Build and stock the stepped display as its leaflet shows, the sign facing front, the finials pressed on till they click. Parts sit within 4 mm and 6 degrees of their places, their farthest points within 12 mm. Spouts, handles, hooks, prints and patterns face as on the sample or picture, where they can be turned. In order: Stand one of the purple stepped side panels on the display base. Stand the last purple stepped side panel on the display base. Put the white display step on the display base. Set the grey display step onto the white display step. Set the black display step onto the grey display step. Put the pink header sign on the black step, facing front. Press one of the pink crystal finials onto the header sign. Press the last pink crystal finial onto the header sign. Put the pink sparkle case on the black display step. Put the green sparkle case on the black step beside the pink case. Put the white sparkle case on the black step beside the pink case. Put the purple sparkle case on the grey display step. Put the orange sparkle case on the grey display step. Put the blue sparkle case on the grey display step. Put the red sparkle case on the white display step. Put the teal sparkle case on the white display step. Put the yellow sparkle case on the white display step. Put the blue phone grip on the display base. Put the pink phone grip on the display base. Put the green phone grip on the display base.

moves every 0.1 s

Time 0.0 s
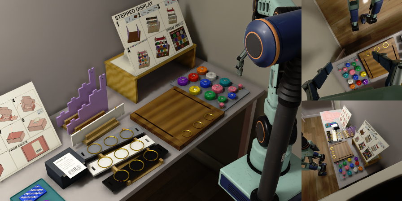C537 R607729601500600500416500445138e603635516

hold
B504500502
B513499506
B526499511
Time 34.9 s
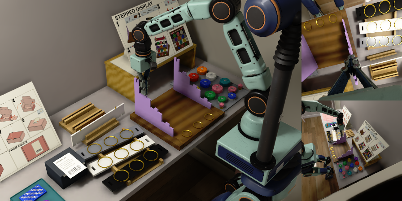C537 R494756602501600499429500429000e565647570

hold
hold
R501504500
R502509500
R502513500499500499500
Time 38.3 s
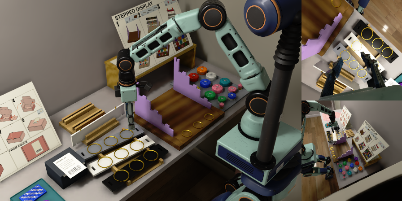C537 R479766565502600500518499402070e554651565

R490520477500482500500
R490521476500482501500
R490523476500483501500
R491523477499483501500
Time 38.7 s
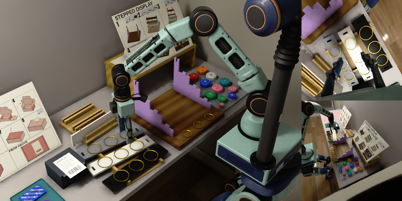C537 R474776555501600500543500410069e547657564

R492521479499485500500
R493518482500487500500
R495513487500490501500
R497508492500494501500
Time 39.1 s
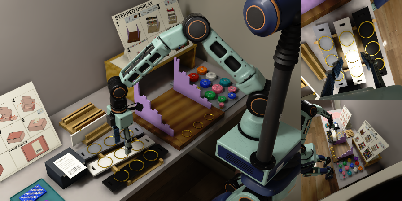C537 R471783548501600500559499419070e541662563

R499504497500497500500
R499502499
hold
hold
R498506500500501501500
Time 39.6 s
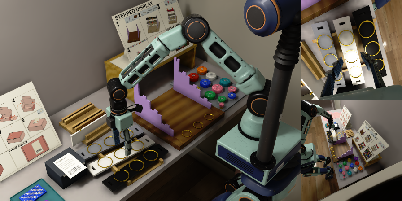C537 R471784547501600500560499420070e540663562

R496513500
R497519499500501501500
R498520499
R499516499
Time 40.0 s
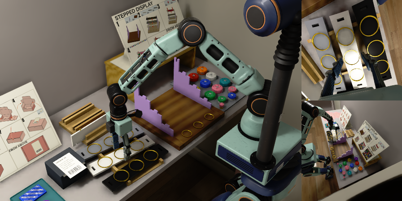C537 R470791547500600500559500419070e537666562

R499512500
R500506501
hold
hold
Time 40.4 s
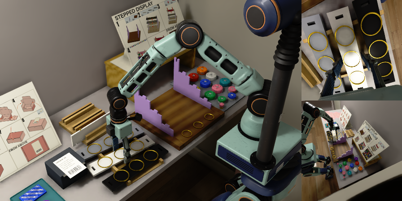C537 R469794547500600500559500419070e535668562

R500500500500500500480
hold
hold
hold
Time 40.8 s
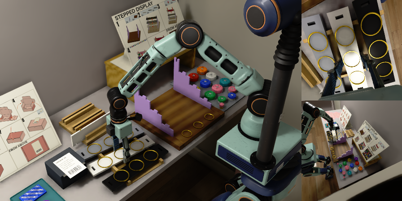C537 R469794547500600500559500419061e535668562

hold
hold
hold
hold
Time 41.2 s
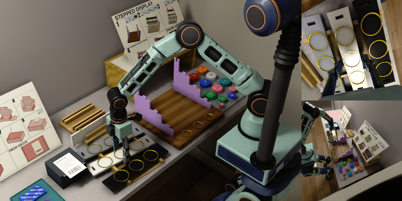C537 R469794547500600500559500419060e535668562

R500492500
R500482500
R501471501
R502463501
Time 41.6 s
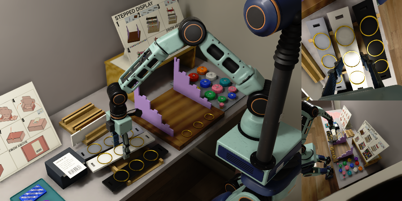C537 R470789547499600500559500419060e538664562

R508456505
R515453511
R524458518500499500500
R532467524500498499500
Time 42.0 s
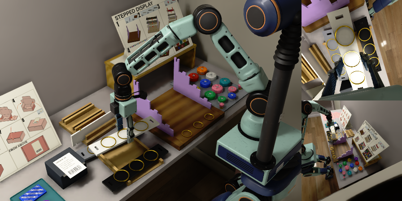C537 R476768552499600500559501420060e551653563

R537478528499497499500
R541486531499497499500
R543492532500498499500
R543495532500498499500
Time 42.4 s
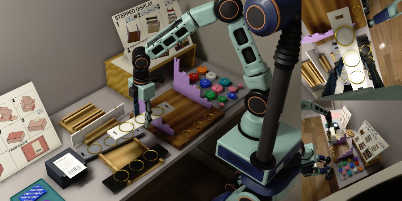C537 R492761563499600499563500422060e568643564

R542499532500498499500
R542503532500497499500
R542507531
R542509532500498499500
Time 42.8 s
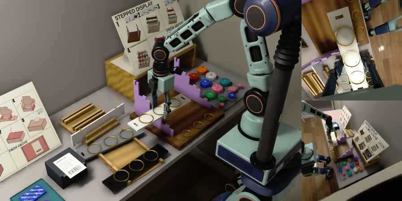C537 R513762578499600499566500425060e581638563

R542512532500497499500
R541515531500497500500
R541517530
R539518529501498500500
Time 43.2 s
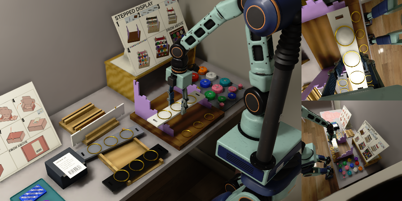C537 R532769591499600498569500427060e588637563

R533518524501498499500
R527519519500498499500e503504517
R516517512e500505518
R507515505
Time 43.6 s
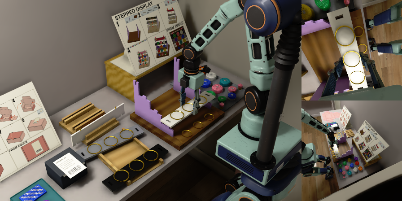C537 R543777600499600498571499429060e589638570

R502508501
R500502500
hold
hold
R500500500
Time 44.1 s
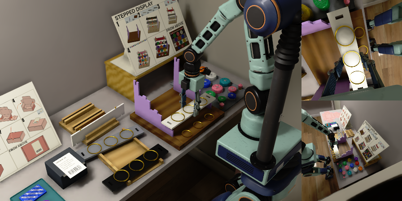C537 R544779600499600499570499429060e588639572

R499501502
R497502503501500499500
R496502504
R496502504
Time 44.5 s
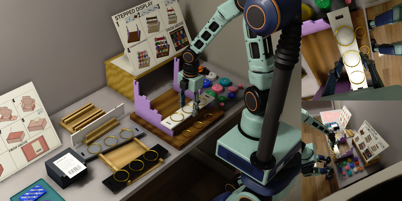C537 R543780601500600499571499429060e587640573

R497503503
R498504502501500500500
R499504502
R499504500
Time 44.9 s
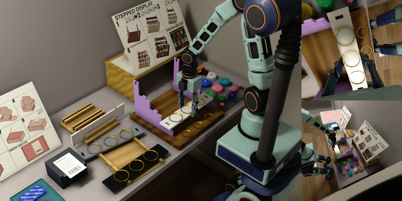C537 R542782602500600500570500429060e586641575

R500505500
R500505500
R500505500
R500505500
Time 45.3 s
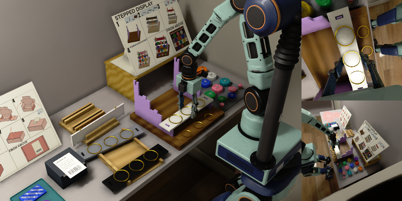C537 R542784602500600500570500429060e584642576

R500505500
R501505501
R500500500500500500500
hold
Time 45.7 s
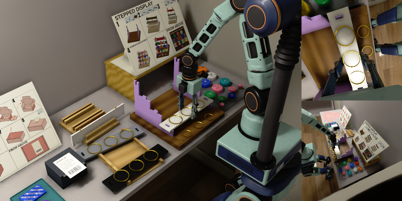C537 R542785602499600499570500429060e585642577

R500499500501500499500
hold
R500500500
hold
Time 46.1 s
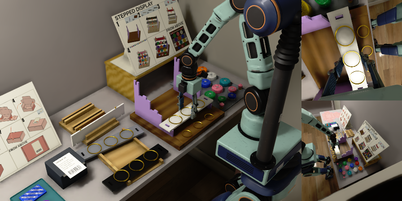C537 R541785602500600500570500429060e584642577

R500500500501500500510
hold
R501500500
hold
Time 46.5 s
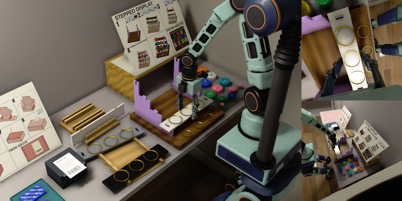C537 R542785602500600500570500429070e584642577

R500500500
hold
hold
R500492500
R500483500
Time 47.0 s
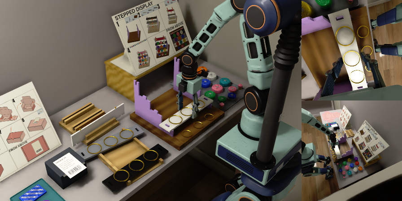C537 R542782602500600500571500429070e585641576

R500476500
R499472499
R495464498
R490458496
